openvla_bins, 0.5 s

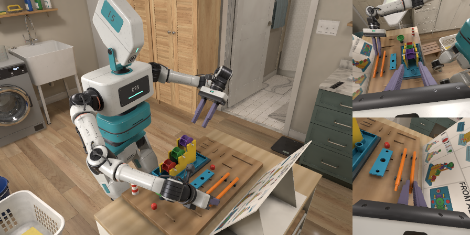R 145 321 994, 61 36 71, 71 15 -69, 12. L 106 24 1184, -46 89 -7, -73 -33 60, 48. Camera 832, -3 -86 -51

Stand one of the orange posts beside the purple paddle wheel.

124 100 121 113 119 124 1 128 128 128 128 128 128 96
